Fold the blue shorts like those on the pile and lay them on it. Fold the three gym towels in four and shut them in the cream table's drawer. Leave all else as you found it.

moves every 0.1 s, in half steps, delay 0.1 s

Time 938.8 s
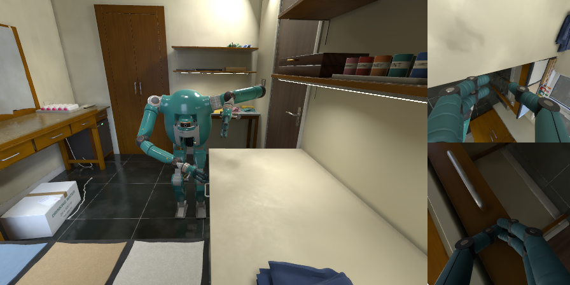C521 R496655503587526459497587549000t500497645i512505646m488505646e383618562 L517586515484581443501443418032t500525645i512476646m488476647e583535597

hold
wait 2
R506500500
R510500500
R510498500
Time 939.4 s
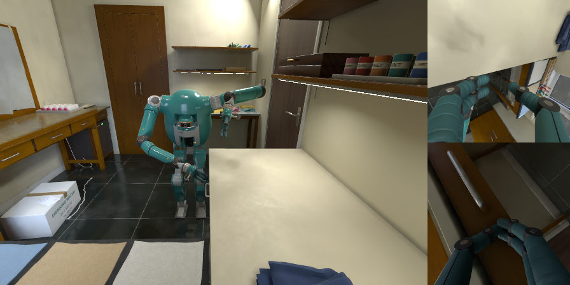C521 R497655503587526459497587549000t500497644i512505646m488505646e384618562 L517586515484581443501443418032t500525645i512476646m488476647e583535597

hold
hold
R496496502t500497501i500503501m500504502 Lt500509500i500492500m500491500
R484496504t500479503i500519502m500521503 L502500502t500517500i500483500m500483500
R474498503t500466503i500536502m500536502 L500498504t500523500i500477500m500477500
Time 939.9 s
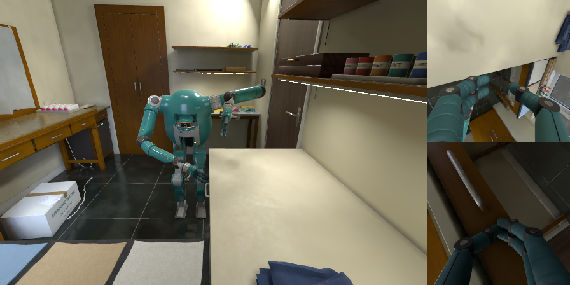C521 R497655503587526459497587549000t500496644i512506646m488505646e383618562 L517586515484581443501443418035t500527645i512475647m488475647e583535597

R470498503t500465501i500538500m500538500
R472498505t500472498m500527498 L500498502t500509500
R470500505i500514498
R464496505 L500498502
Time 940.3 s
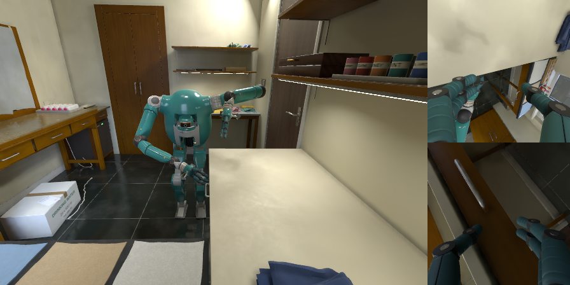C521 R491655504587526458497587549066t500459647i512543648m488542648e377618563 L517585515484581443501443418078t500548646i512453647m488453647e583535597

R458492507500502502500 L500498504
R454492507500504504500 L500498504
R454492507500504504500t500499500 L500498504
R456490505500504504500 L500498504
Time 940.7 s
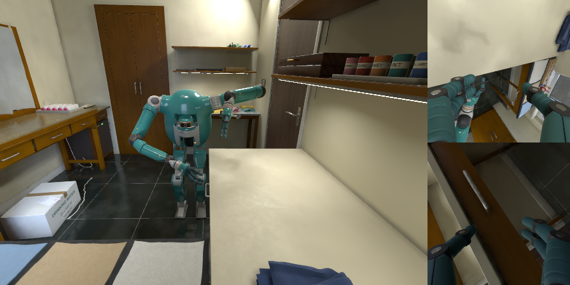C521 R482653506586527457497587549079t500452645i512548647m488548647e369617565 L517585516484581443501443418079t500549646i512452647m488452647e583535598

R456492507500504504500 L500498504
R456492507500504502500 L500498504
R454490507500504502500 L500498504
R450486507502506506500 L500498504
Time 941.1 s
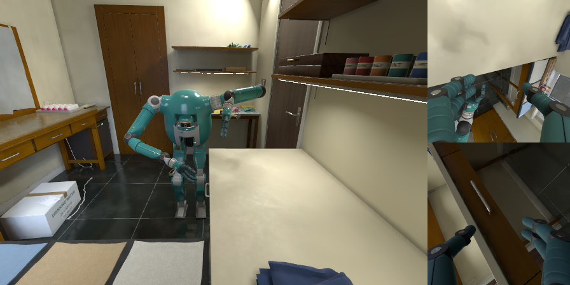C521 R474652507584530455496587549080t500451645i512548647m488548647e360615568 L517585517484581443501443418079t500549646i512452647m488452647e584535599

R446480507502510508500 L500498504
R446476509500510508500e453490527 L500498504
R444478509500510508500 L500498504
R444476507500508506500 L500496504
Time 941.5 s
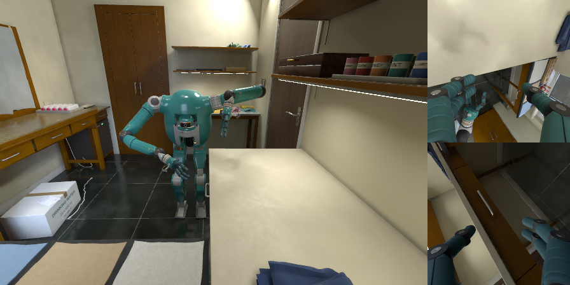C521 R461648509579534449495587550080t500451645i512548647m488548647e349612573 L517584518484581443501443418079t500549646i512452647m488452647e584535599

R446476507502508506500 L500498504
R446478509502510508500 L500498504
R446478507500510508500 L500498504
R456480505500508506500
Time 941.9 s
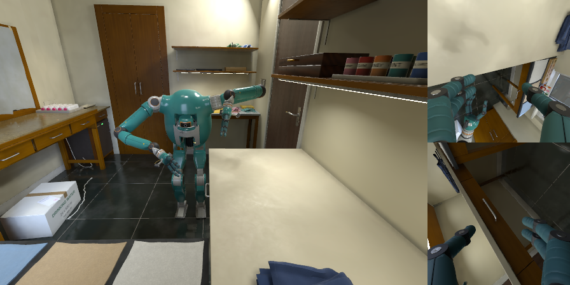C521 R448642511573539444493586551080t500451645i512548647m488548647e340607577 L517584519484581443501443418079t500549646i512452647m488452647e584535600

R468480505500506506500
R474482505502506504500 L500500500
R474482503502506504500 L500498502
R474480503500506506500
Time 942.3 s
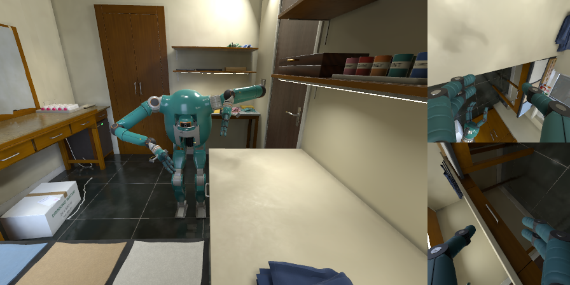C521 R440638512568542441492585552080t500451645i512548647m488548647e334602580 L517583519484581443501443418079t500549646i512452647m488452647e584535600

R474480503500506506500
R474482503500506504500 L500500502
R474482503500506504500
R474482505500506504500
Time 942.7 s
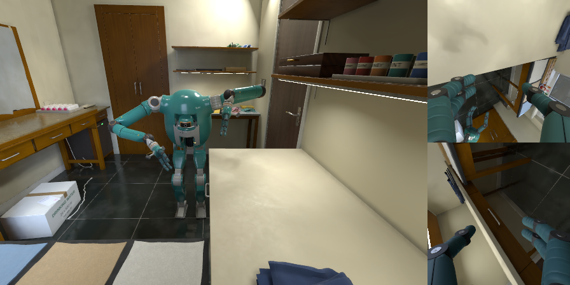C521 R434634513564545438492585552080t500451645i512548647m488548647e330597582 L517583519484581443501443418079t500549646i512452647m488452647e584535600

R474484503502506504500
R484490504
R494496500500502502500
L500500500
